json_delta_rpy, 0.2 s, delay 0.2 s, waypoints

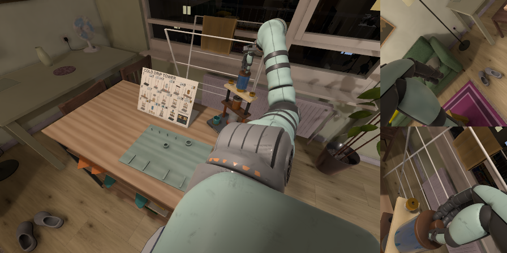R 111 -797 369, -1 0 -100, 50 -87 0, 11, tips 13 28 105, 20 51 105, 6 52 105. L 461 318 527, 0 0 -100, -100 0 0, 81, tips 13 10 103, 18 -89 104, 3 -90 105. Base. Head -63 46. Camera 29 -73 699, 31 -62 -72, -89 -46 0

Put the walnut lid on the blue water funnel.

{"right": {"position": {"x": 0.0, "y": -0.1, "z": -0.6}, "grip": 0.27, "thumb": {"thumb_x": 0.0, "thumb_y": -6.6, "thumb_z": -0.7}, "index": {"index_x": 0.0, "index_y": 6.8, "index_z": -0.1}, "middle": {"middle_x": 0.0, "middle_y": 6.9, "middle_z": -0.1}}, "left": {"position": {"x": -0.1, "y": -0.3, "z": 0.1}, "rotation": {"roll": -0.2, "pitch": 0.2, "yaw": 0.0}}, "base": {"forward": -0.1, "left": 0.0, "turn_left": 0.0}, "head": {"pan": 0.1, "tilt": 0.0}}
